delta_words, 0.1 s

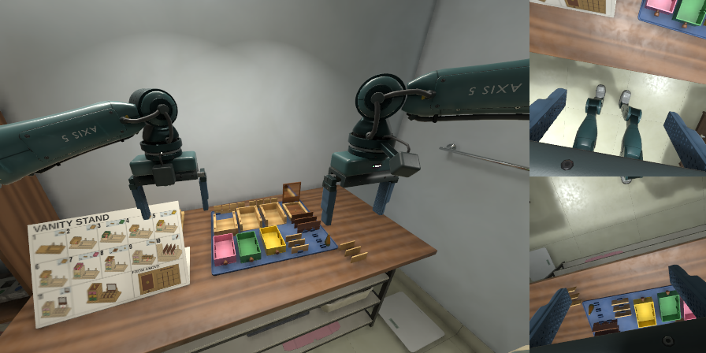R 174 220 312, 0 100 0, -96 0 -27, 110. L -193 238 354, 0 100 0, 96 0 27, 110. Base. Head -16 25. Camera 639, 0 42 91, 100 0 0

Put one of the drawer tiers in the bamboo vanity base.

R up 1 L up 1 B501500499
